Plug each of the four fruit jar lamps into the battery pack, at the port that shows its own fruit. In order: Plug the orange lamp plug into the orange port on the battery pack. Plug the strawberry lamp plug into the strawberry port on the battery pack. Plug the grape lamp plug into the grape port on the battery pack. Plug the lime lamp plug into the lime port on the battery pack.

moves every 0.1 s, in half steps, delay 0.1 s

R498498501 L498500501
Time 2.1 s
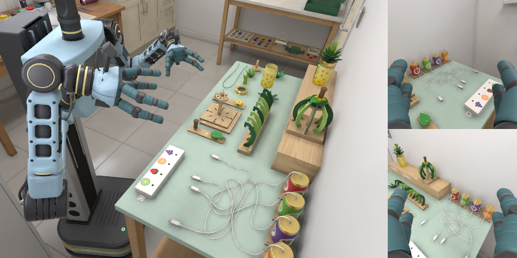C542 R487588368594529519521498402112t519434631i519566631m481566631r481434631e425644335 L501627473532507406405506468112t519566631i519434631m481434631r481566631e430674545

B500504497
B501513488
B502527475
B503540463
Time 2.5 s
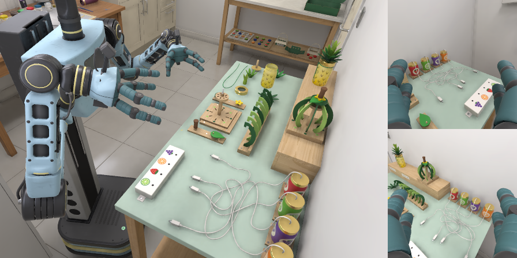C542 R485589368594529517519499402112t519434631i519566631m481566631r481434631e424644337 L502627473530507405405506470112t519566631i519434631m481434631r481566631e432674547

B504551454
B506558447
B507563442
B507565441
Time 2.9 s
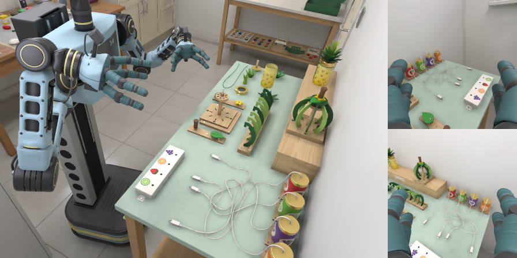C542 R476588381596529504505498400112t519434631i519566631m481566631r481434631e412644354 L507627481517507402402506484112t519566631i519434631m481434631r481566631e446674561

B507564442
B506559446
B505551452
B504541462
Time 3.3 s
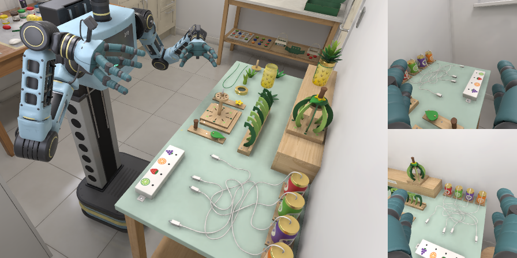C542 R468588394595529488488498401112t519434631i519566631m481566631r481434631e400644379 L515627489500507400400506500112t519566631i519434631m481434631r481566631e469674578

R495502494 L496498496 B503530473
B501516485
hold
hold
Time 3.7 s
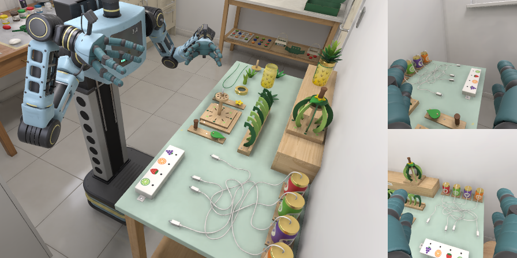C542 R466588401594529482481498402112t519434631i519566631m481566631r481434631e395644393 L519627491493507400400506507112t519566631i519434631m481434631r481566631e481674584

hold
hold
hold
R530524501503504508500
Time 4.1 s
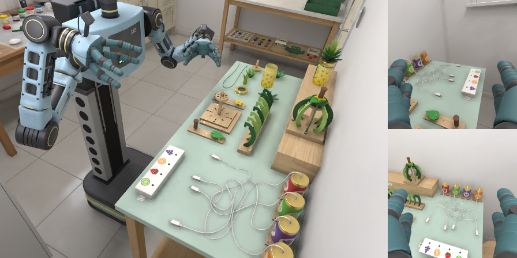C542 R465588399594529482482498402112t519434631i519566631m481566631r481434631e395644392 L518627490493507400400506507112t519566631i519434631m481434631r481566631e481674584

R557550491506508517500
R582574483507510524500
R593584480510510527500
R598588481510512527500
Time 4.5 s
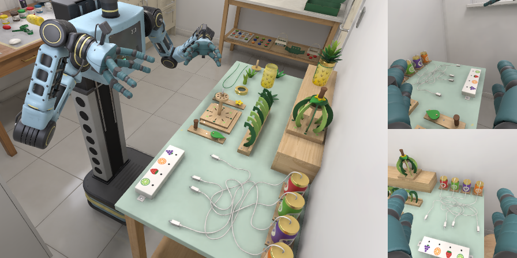C542 R474596397590538479478499402112t519434631i519566631m481566631r481434631e393643392 L518627490493507400400506507112t519566631i519434631m481434631r481566631e481674584

R598588484510512527500
R596586485509512528500e484404473
R592586481510512527500e514416474
R589586476510512527500e559466480
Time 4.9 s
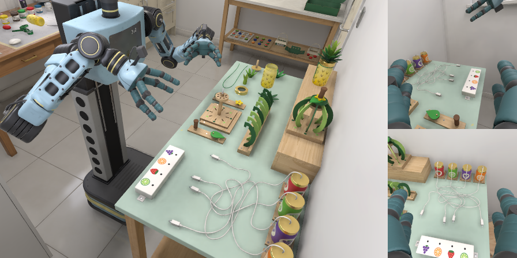C542 R491611395582553477472501404112t519434631i519566631m481566631r481434631e390632389 L518627490494507400400506507112t519566631i519434631m481434631r481566631e481674584

R592586476510514527500
R597588478509512528500
R603588484509512528500
R602588485509512528500
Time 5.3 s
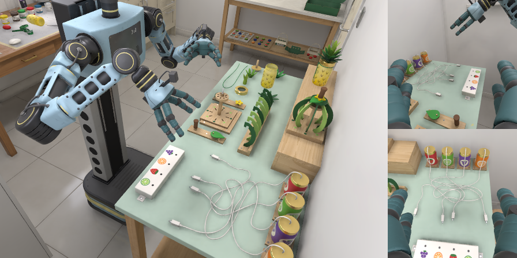C542 R506625390570566475465502406112t519434631i519566631m481566631r481434631e403630387 L518627490494507400400506507112t519566631i519434631m481434631r481566631e481674584

R600588487509512528500
R595584487507512527500
R588578485506510525500
R564556490504508518500
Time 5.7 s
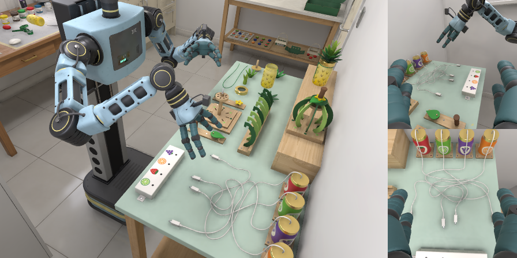C542 R522640387557578475459501409112t519434631i519566631m481566631r481434631e423635390 L518627491494507400400506507112t519566631i519434631m481434631r481566631e481674584

R535532496
hold
hold
hold
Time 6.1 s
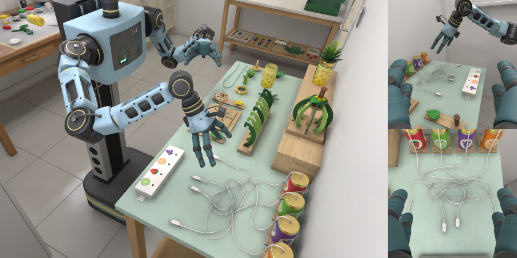C542 R528646386551582475456500410112t519434631i519566631m481566631r481434631e432636393 L518627491493507400400506507112t519566631i519434631m481434631r481566631e481674584

R499498501500500500500
R497512500503500506500t500509500i500491500m500491500r500509500
R490546499510502518500t500512500i500488500m500488500r500512500
R482580496516502530500t500511500i500489500m500489500r500511500
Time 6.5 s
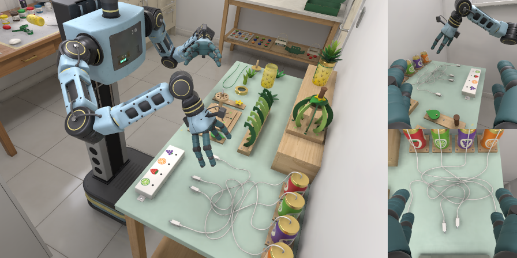C542 R528647386550583475456500410106t519439632i519561632m481561632r481439632e432636393 L518627491493507400400506507112t519566631i519434631m481434631r481566631e481674584

R477606494520502540500t500511499i500490499m500490499r500510499
R479616496523502542500t500511500i500489500m500489500r500511500
R482620496521504544500t500511500i500489500m500489500r500511500
R484620496521504544500t500512500i500488500m500488500r500512500e547516532
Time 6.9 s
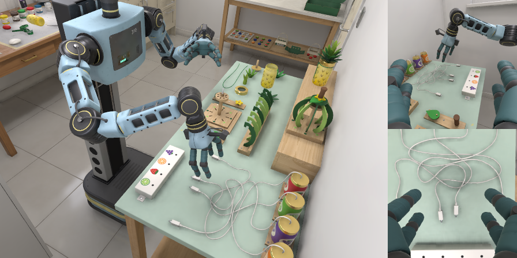C542 R525664385531594485455500411078t519454631i519548631m481548631r481452631e434637395 L518627491493507400400506507112t519566631i519434631m481434631r481566631e481674584

R489620497521504544500t500512500i500489500m500489500r500511500
R490614499520502540500t500512500i500489500m500489500r500511500
R494600500516502530500t500510500i500488500m500488500r500512500
R494578500509502520500t500505500i500490500m500490500r500510500
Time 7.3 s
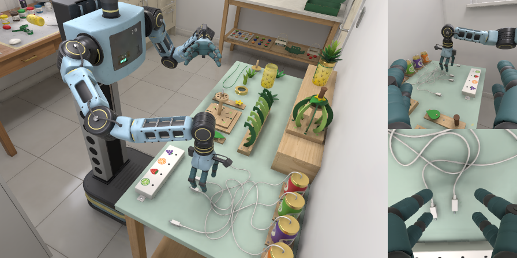C542 R523684385508600496453500412050t519469631i519535631m481535631r481465631e442639400 L518627491494507400400506507112t519566631i519434631m481434631r481566631e481674584

R496548501t500504500i500495500m500495500r500505500
Rt500503499i500496499m500496499r500504499
Rt500509498i500488497m500488497r500512497
Rt500501500i500498500m500498500r500502500
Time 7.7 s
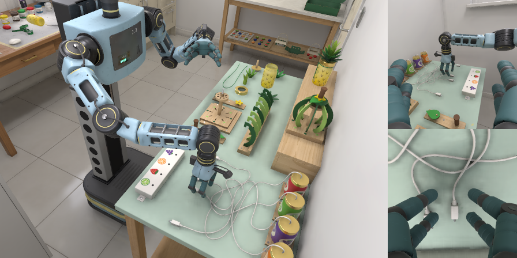C542 R522692385501600499453500412036t519475631i519527631m481527631r481473631e447640404 L518627491493507400400506507112t519566631i519434631m481434631r481566631e481674584

Rt500498501
hold
hold
hold
R496496501
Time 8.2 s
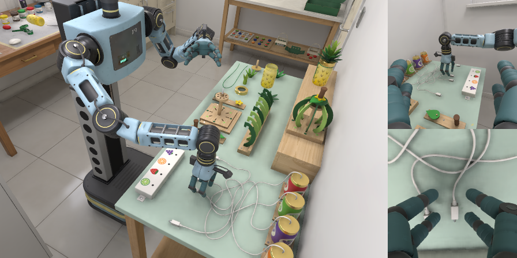C542 R522692385501600499453500412035t519474631i519525631m481525631r481475631e447640404 L518627491493507400400506507112t519566631i519434631m481434631r481566631e481674584

hold
hold
hold
R497512497t500504500i500496500m500496500r500504500
R494524494t500506500i500495500m500495500r500505500
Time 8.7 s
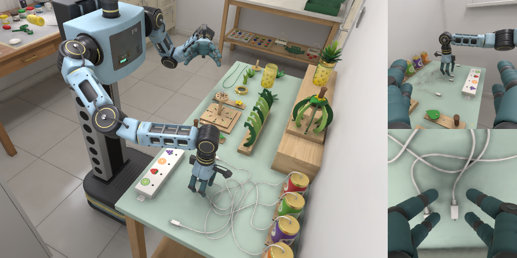C542 R522692385501600499453500412035t519475631i519525631m481525631r481475631e447640404 L518627491493507400400506507112t519566631i519434631m481434631r481566631e481674584

R494530494i500495500m500495500r500505500
R496528499t500506500i500495500m500495500r500505500
R497520500t500506500i500495500m500495500r500505500
R499514501t500506500i500495500m500495500r500505500
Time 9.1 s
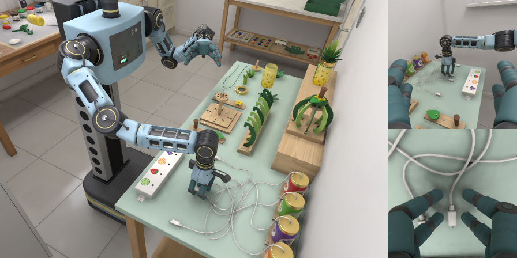C542 R521696384501600499453500412021t519482631i519519631m481519631r481481631e446641404 L518627491493507400400506507112t519566631i519434631m481434631r481566631e481674584

Rt500506500i500495500m500495500r500505500
Rt500506500i500495500m500495500r500505500
Rt500506500i500495500m500495500r500505500
Rt500506500i500495500m500495500r500505500
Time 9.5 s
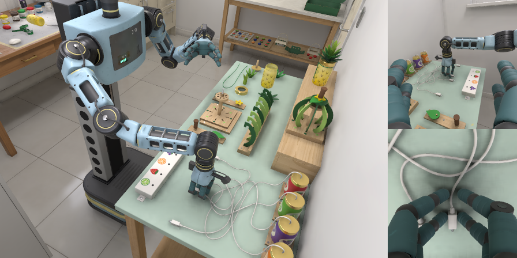C542 R521698384501600499453500412008t519490631i519514631m481514631r481486631e447641405 L518627491493507400400506507112t519566631i519434631m481434631r481566631e481674584

R497500500t500505500i500495500m500499500r500501500
Rt500505500i500495500
R497502500t500506500i500495500m500500499
Ri500494499
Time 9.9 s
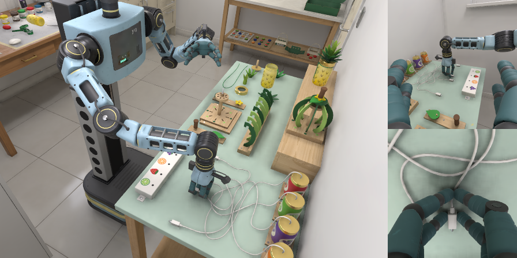C542 R521698384501600499453500412000t519495632i519509632m481513632r481486632e447641405 L518627491493507400400506507112t519566631i519434631m481434631r481566631e481674584

Ri500493499
Ri500492499
Ri500491498
Rt500519489i500474484m500476488r500525487
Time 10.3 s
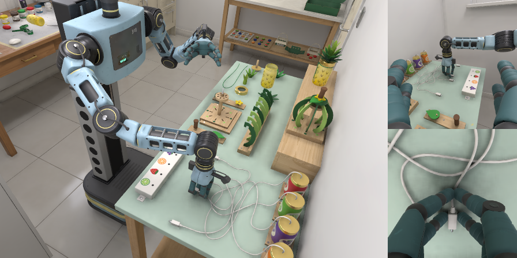C542 R521697384502600499453500412000t519496633i519508633m481514631r481486632e446641405 L518627491493507400400506507112t519566631i519434631m481434631r481566631e481674584

Rt500532476i500456462m500458469r500543468
Rt500540463i500450440m500450449r500550448
Rm500451449
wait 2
Rt500537466
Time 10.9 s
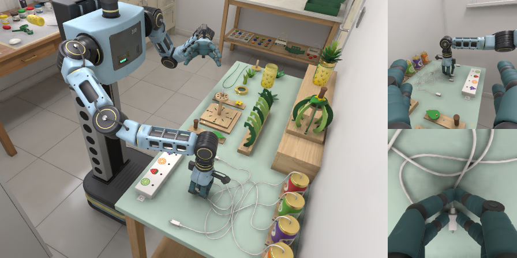C542 R521698384501600498453499412000t519499631i519507632m481511630r481490631e446642405 L518627491493507400400506507112t519566631i519434631m481434631r481566631e481674584

hold
Rt500524481i500459464
Rt500495498i500491493
Rt500486500i500508498
Ri500509500
hold
